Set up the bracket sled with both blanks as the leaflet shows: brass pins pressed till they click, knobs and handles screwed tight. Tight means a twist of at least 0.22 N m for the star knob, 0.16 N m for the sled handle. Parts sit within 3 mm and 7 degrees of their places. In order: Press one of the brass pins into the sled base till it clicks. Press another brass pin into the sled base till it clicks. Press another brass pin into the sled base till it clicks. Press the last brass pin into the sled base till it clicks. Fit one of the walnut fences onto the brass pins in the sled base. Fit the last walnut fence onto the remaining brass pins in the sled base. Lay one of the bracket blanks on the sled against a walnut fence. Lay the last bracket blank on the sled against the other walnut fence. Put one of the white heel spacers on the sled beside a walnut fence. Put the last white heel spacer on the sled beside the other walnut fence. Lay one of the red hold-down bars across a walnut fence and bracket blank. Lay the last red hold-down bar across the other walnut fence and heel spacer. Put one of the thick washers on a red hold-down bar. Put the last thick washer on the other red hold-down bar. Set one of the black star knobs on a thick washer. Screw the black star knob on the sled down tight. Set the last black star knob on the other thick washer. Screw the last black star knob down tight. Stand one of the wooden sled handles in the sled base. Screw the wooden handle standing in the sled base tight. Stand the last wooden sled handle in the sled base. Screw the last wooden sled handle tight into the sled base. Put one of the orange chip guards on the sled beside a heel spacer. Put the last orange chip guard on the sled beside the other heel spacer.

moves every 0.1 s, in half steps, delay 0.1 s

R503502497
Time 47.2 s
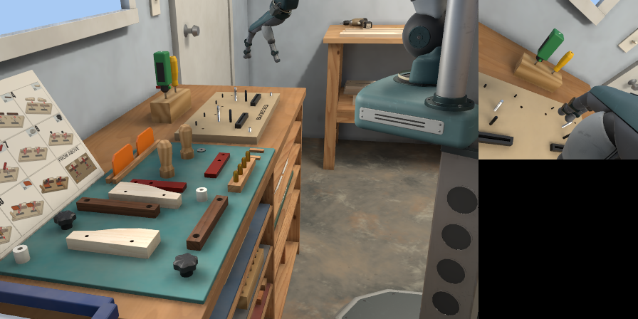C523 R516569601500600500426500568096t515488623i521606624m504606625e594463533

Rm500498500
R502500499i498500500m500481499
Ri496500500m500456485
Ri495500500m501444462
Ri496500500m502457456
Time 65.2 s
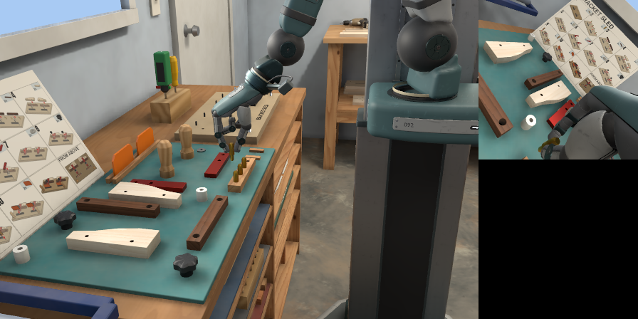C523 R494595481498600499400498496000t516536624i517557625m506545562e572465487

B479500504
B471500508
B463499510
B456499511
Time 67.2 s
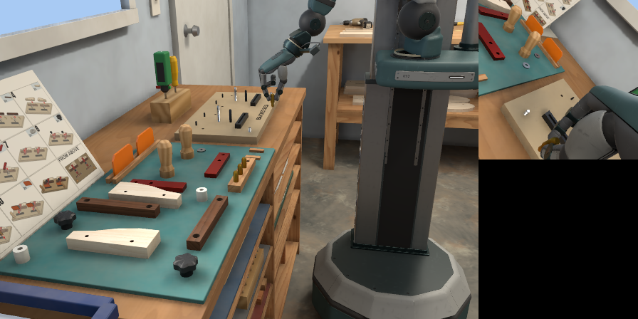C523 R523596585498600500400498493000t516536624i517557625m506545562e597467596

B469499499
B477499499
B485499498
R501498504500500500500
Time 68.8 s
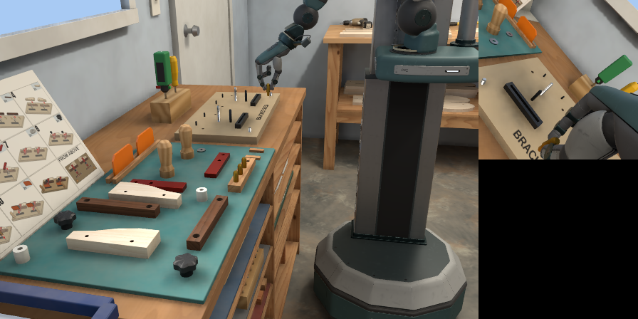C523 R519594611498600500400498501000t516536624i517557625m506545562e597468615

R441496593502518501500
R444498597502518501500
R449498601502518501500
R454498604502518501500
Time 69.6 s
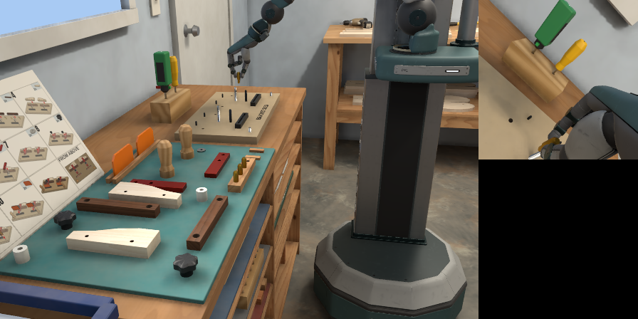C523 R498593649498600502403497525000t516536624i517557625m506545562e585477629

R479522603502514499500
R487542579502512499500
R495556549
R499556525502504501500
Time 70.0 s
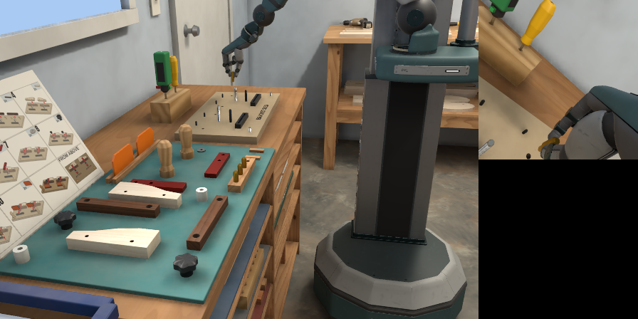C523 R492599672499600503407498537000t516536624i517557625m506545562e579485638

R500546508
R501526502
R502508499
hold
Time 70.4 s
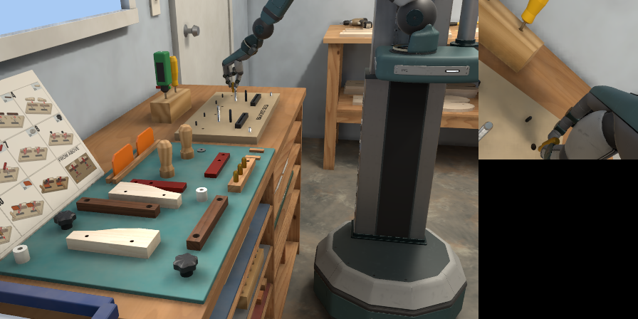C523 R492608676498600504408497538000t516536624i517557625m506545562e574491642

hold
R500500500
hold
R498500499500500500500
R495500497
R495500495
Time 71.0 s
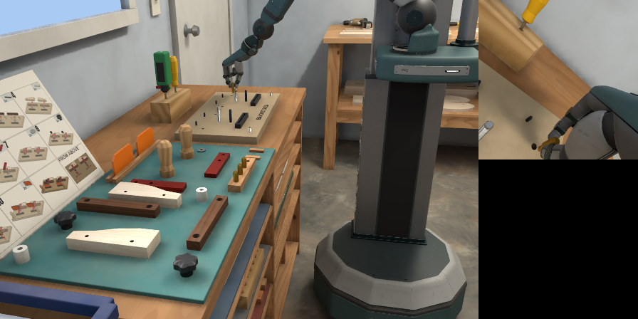C523 R492608675498600504407497538000t516536624i517557625m506545562e574491642

R495498495
R495498497500500500500
hold
hold
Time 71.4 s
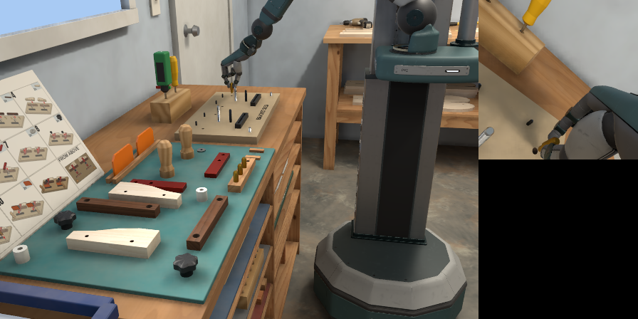C523 R490608675498600504407497538000t516536624i517557625m506545562e574491641

hold
R499506498502498499500
R499512496502496499500
R499510496
hold
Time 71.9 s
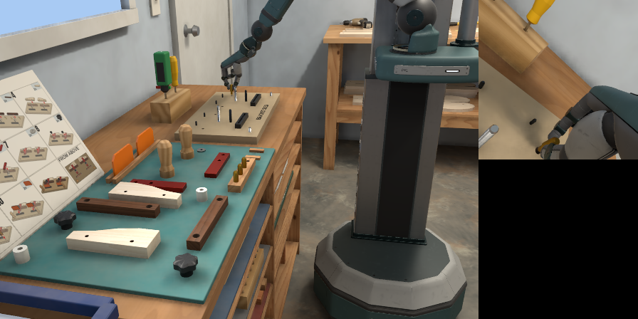C523 R490610674498600504407497536000t516536624i517557625m506545562e573492641

Rt503516494
hold
hold
R501498502
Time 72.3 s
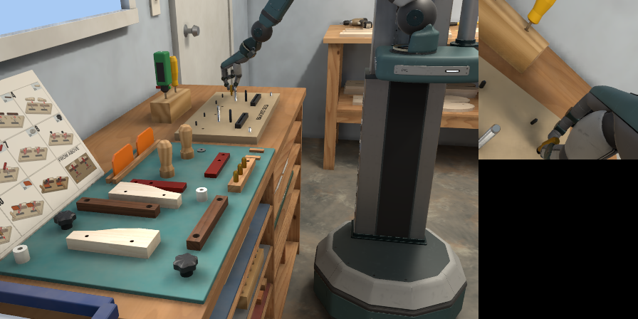C523 R490610674498600504407497536000t517536624i517557625m506545562e573492641

hold
hold
R498500501
hold
hold
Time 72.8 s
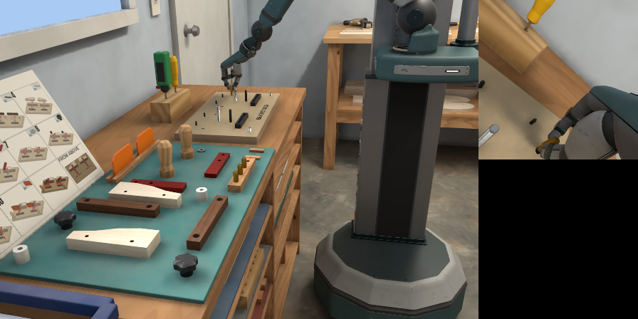C523 R490610674498600505407497536000t517536624i517557625m506545562e573492642

Rt503519493i502482493
R502504499t503523490i503478490
R502510499t503524489i503477489
R500512500t503525489i504476489
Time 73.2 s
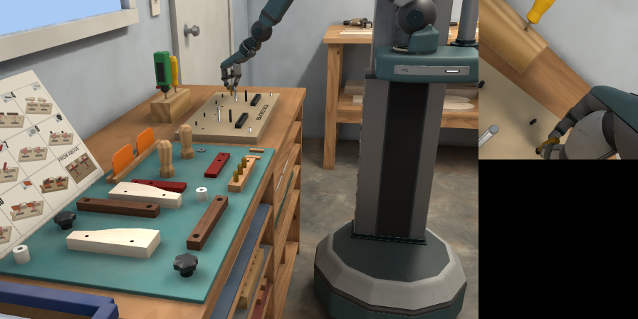C523 R490610674498600505407497536000t517536624i516557625m506545562e573492642

R500510500
R500510500
R500514500
R500516500
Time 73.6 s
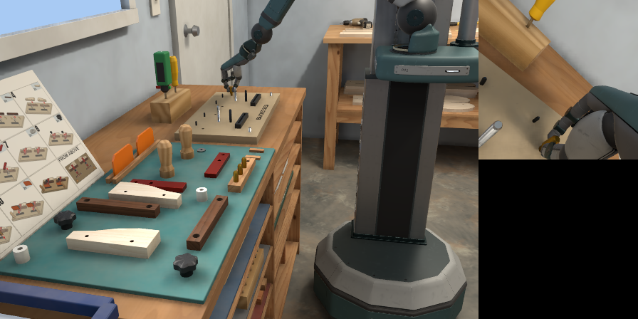C523 R490612675498600505407497536000t517537624i518557625m506545562e572494642

R502514499
R502518499500500500500
R500522500
R500524500
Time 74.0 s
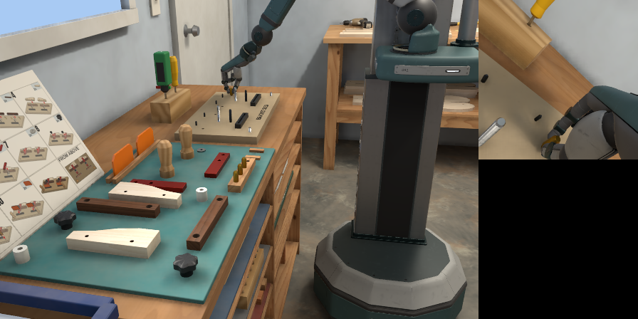C523 R490613675498600505407496536000t517537624i518557625m506545562e571495642

R500524500
R498502501500500500500t502524490i503475488
R500500500
hold
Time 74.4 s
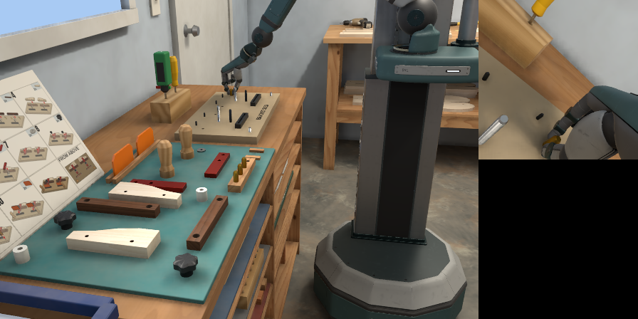C523 R490615675497600505407496536000t516537624i518557625m506545562e571495642

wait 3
Rt502520492i504480491
R500500500t500508498i501492498
Rt500499500i500501500
Rt500497500i500503500
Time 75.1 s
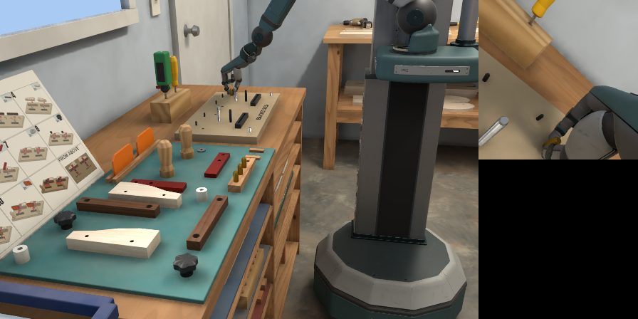C523 R490614674498600505407496536000t515536624i516557626m506545562e571495642

Rt501495500i500505500
Rt500494500i499506500m500500502
Rm500499507
R500496500t500498500m500499505
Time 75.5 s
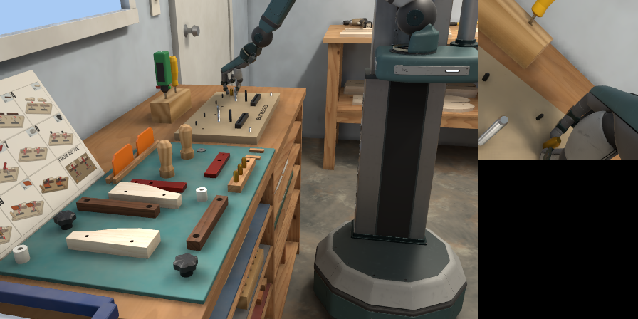C523 R490614674498600505407496536009t515531624i515563626m506545563e571495642

R500486500m500499508
R502474499i500499500
R502466499m500500505
R500466500
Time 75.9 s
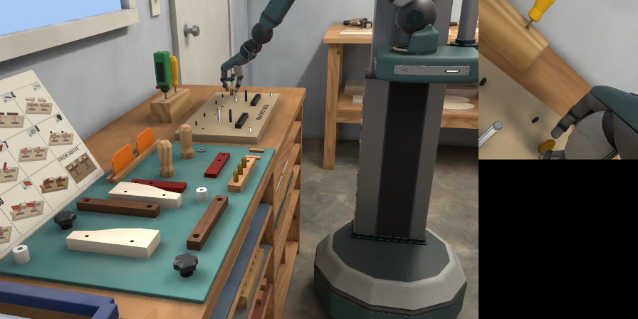C523 R490610674498600505407496536010t515529624i515565626m507543572e572493642

R500480500m500500502
hold
hold
R483494469499494498500t500499500i500501500
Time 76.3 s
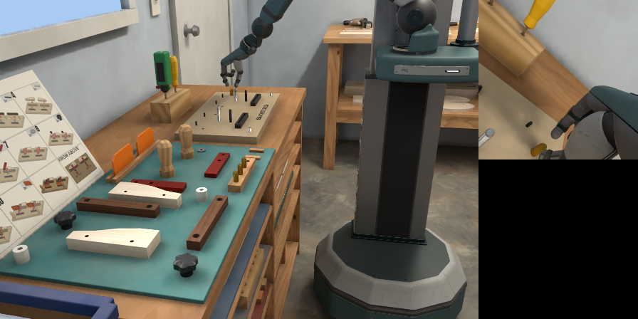C523 R490607674498600505407496536009t515529624i515564626m507543574e574490641

R467486434499486498500
R461484413500482500500
R461482405500482500500
R463482398498482501500
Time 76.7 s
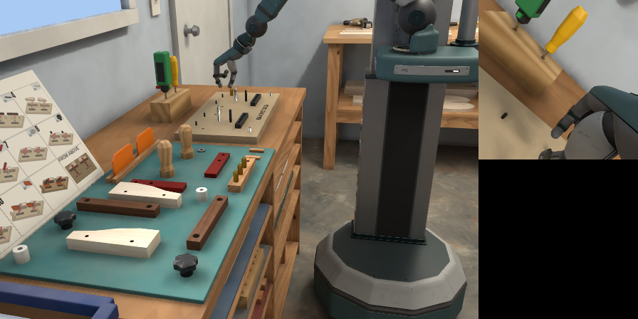C523 R485605663498600505404497528011t515529624i515565626m507543574e573490636

R466484393498482501500
R470484392498482501500
R474486391498482499500
R477488390499482498500
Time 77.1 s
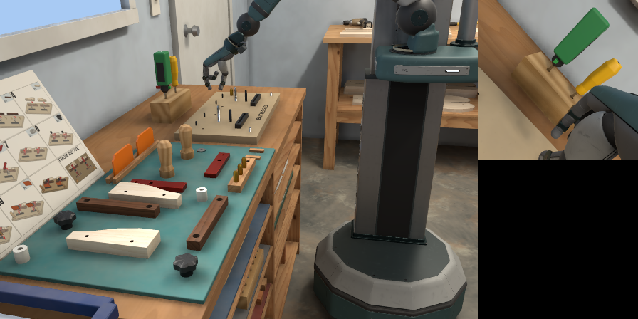C523 R476601638498600503401497513011t515528624i515565626m507543574e571489627

R481492389500482500500
R485492388498482501500
R490494389498482501500
R495496387499482498500
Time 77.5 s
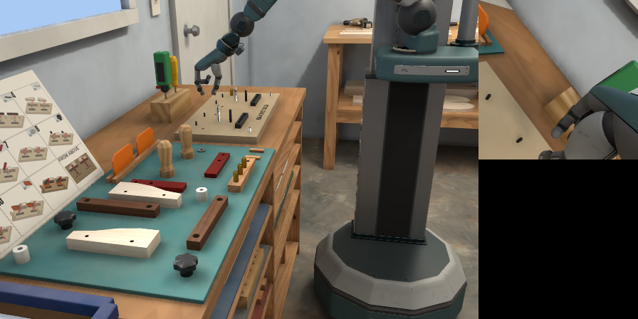C523 R472599615498600503400498499011t515528624i515565626m507543574e569489617

R497498387499482498500
R502500387498482501500
R508500388498482501500
R510500389500482500500
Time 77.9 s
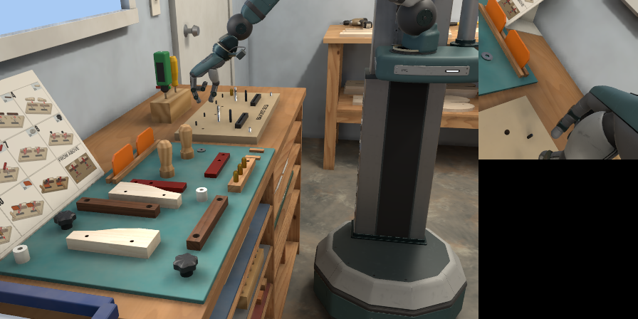C523 R472599594498600502401498487011t515528624i515565626m507543574e569491608

R514500388499482498500
R519500389499482498500
R521500390498482501500
R526504391498482501500
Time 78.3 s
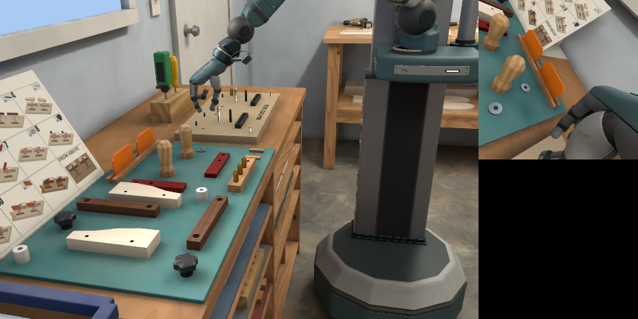C523 R474598570499600502404499473011t515528624i515565626m507543574e569492598

R530504392499482498500
R534506393499482498500
R539506394498484501500
R542508397498484501500
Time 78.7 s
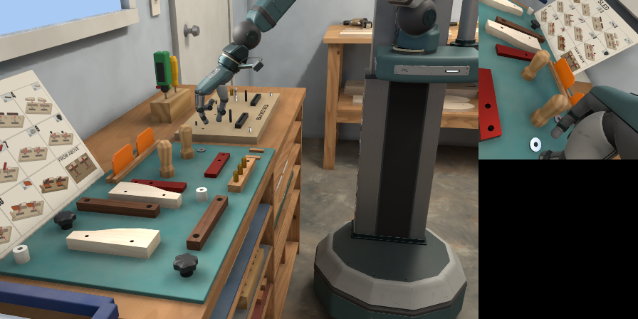C523 R480599547499600501408500460011t515528624i515565626m507543574e571494588

R544512398499482498500
R547514400499482498500
R550512403498484501500
R550512413498484501500
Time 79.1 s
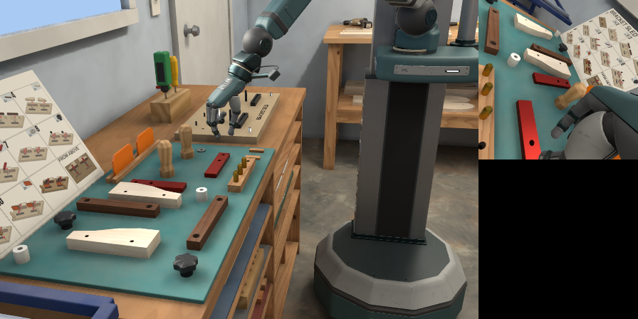C523 R490602522500600501415500447011t515528624i515565626m507543574e573497579

R547510424499486498500
R539508439499490498500
R529508455500492500500
R516504475
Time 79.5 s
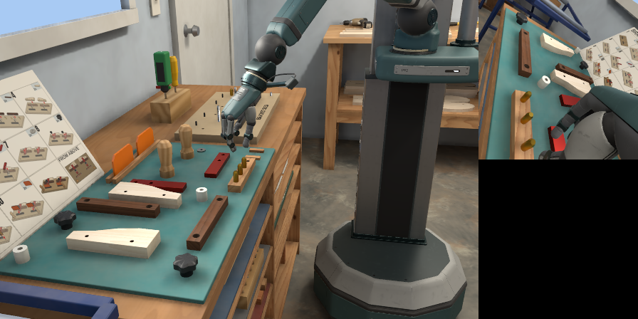C523 R499604508500600501421501439011t515528624i515565626m507543574e576500571

hold
hold
hold
R502500499500500500500
R502502499
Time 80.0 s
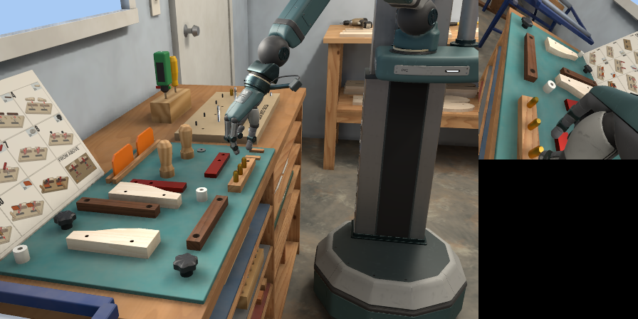C523 R500605505500600500421500438011t515528624i515565626m507543574e577500570

R500520500
R500538500
R500540500
R502532499498502501500
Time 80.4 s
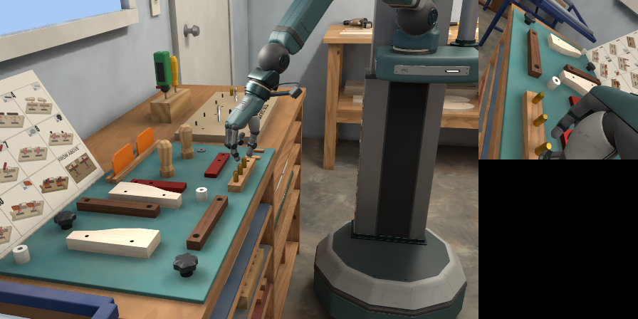C523 R500610505500600501421501438011t515528624i515565626m507543574e576503569

R502518499
R500508500
hold
hold
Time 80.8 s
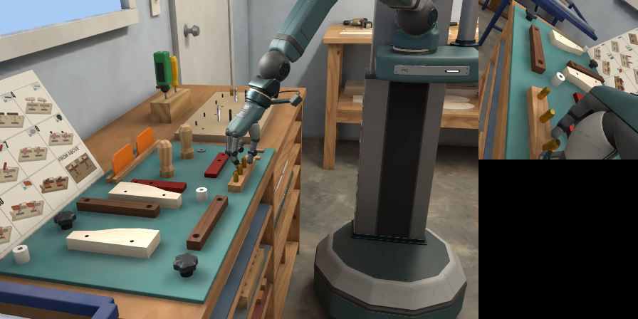C523 R500614505500600500421500439011t515528624i515565626m507543574e575505568

R501498502
hold
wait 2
Rt500504500i501494500
hold
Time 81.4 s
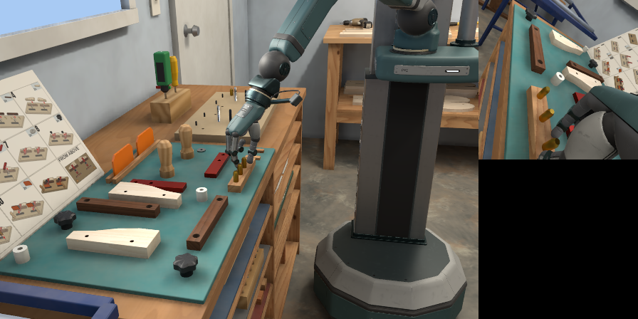C523 R500613505500600500421500439011t515529624i515565626m507543574e575505568

Rt500504500i501494500
Rt500504500i500494500
Ri500494500
Rt500504500
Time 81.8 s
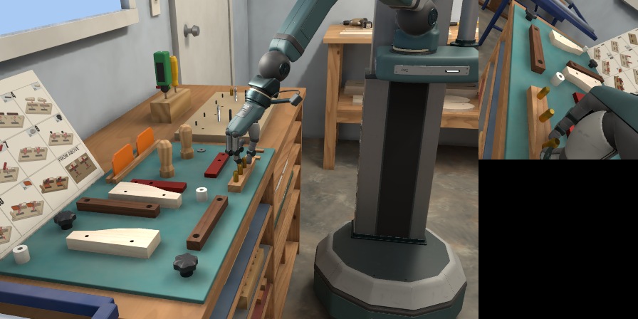C523 R500613505500600500421500439003t515533624i516558626m507543574e575505568

Rt500503499i501495498
Rt501509497i502489496m500500498
Rt501516494i503484493m500500497
Rt502517494i503484493m500500497
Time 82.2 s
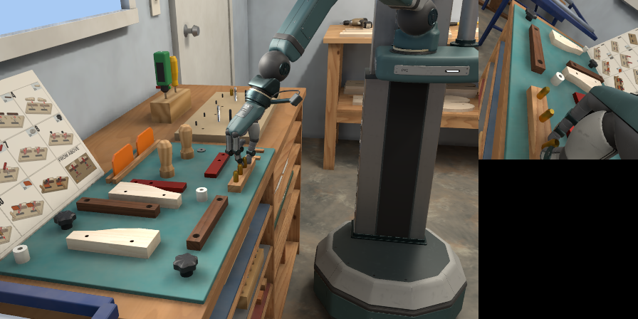C523 R500613505500600500421500439001t515533624i516556626m507543574e575505568

Rt502517494i503483493m500500497
Rm500500497
Rm500500497
Rm500500497
